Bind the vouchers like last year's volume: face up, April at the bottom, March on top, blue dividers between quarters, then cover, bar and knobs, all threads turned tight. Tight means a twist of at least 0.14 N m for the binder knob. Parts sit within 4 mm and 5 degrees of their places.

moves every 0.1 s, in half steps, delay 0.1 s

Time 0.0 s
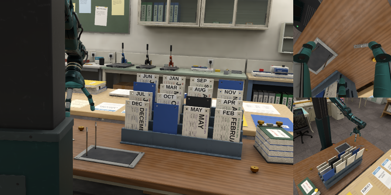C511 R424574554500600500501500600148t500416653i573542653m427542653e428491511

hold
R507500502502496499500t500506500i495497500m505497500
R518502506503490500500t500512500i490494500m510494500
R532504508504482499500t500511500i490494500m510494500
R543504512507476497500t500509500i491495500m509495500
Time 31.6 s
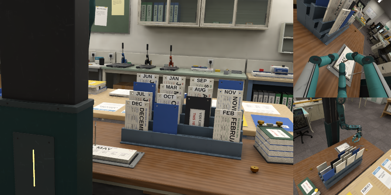C511 R441579559590543488492490401023t500480652i518510652m483510652e434540503

R571408566537530514500
R574412564537530514500
R580412564537532514500
R583414564537532514500
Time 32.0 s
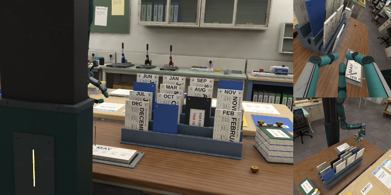C511 R456560572580558482469513406023t500480652i518510652m483510652e435539508

R581416566537532514500
R581418563537532514500
R584422563537532514500
R586426562537532514500
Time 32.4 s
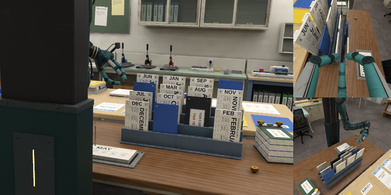C511 R473543586567572481445532423023t500480652i518510652m483510652e436536522

R586430562537532514500
R586440562537530514500
R584452560537530514500
R578474555534528514500
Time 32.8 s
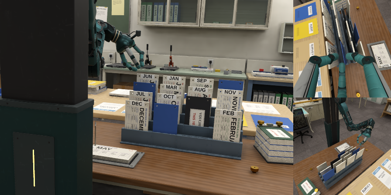C511 R491530599555583487425542449023t500480652i518510652m483510652e443527541

R567500549530526512500
R548530534522518508500
R526550520514510504500
R509554508
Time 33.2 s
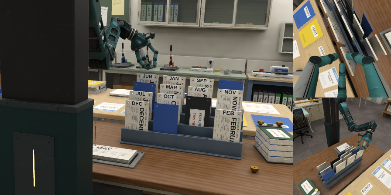C511 R503532609546589495415543470023t500480652i518510652m483510652e452520549

R501544502
R497534500
R499526498
R500514500
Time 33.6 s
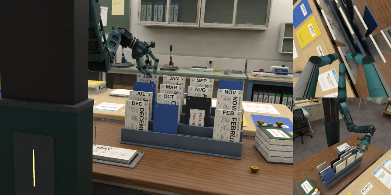C511 R504541609546589496414543472023t500480652i518510652m483510652e452522547

hold
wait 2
Rt500504500i496498500m504498500
R500502500
Rt500504500m504498500
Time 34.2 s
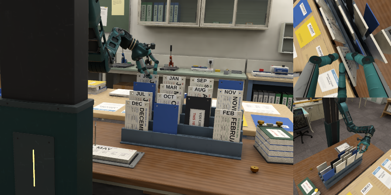C511 R504542609546589496414543472022t500481652i517510652m483510652e452523546

Rt500504500i496498500m504498500
Rt500504500i496498500m504498500
Rt500504500i496498500m504498500
Rt500504500i500500499m505497500
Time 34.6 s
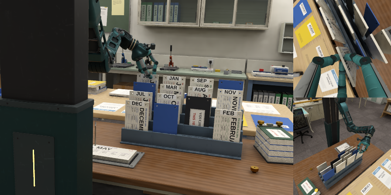C511 R504542609546589496414543472012t500486652i513508653m488507653e452523546

Rt500505500i500500499
Rt500505500m505497499
Rt500501500
Rt500507495i487492493m511494493
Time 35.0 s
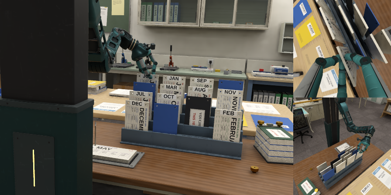C511 R504542609546589496414543472007t500491653i514508653m492505653e452523546

Rt500515490i476486485m521488485
Rt500521486i470483479m527484477
hold
Ri472484479
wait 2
R500494500
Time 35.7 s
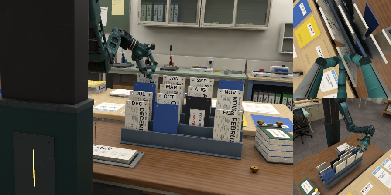C511 R504542609546589496414543472001t500493651i513507652m495503651e452523546

R499484498e499486498
R499474498e500474497
R500474500e500474497
hold
